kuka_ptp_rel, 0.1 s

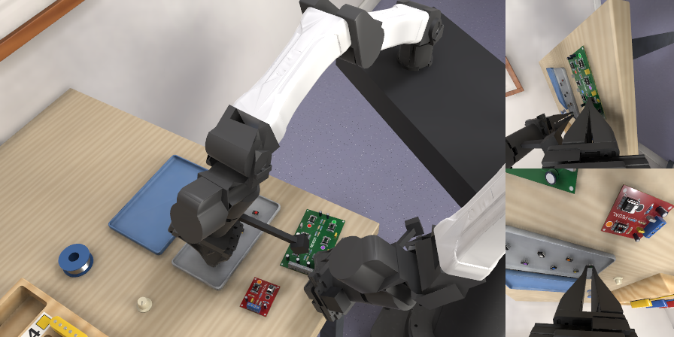R joints 28 65 41 55 116 61, 582 -70 24, 46 -26 -85, 59 80 8, 9. L joints 27 35 124 -28 64 64, 424 -5 16, 42 -69 -59, -22 56 -80, 0. Camera 636 405 771, -19 -63 -76, -92 39 -10

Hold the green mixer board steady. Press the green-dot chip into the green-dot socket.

R: PTP_REL {A1 0.06, A2 -3.09, A3 4.61, A4 -2.78, A5 -0.77, A6 -2.75}
R: GRIP(0.0)
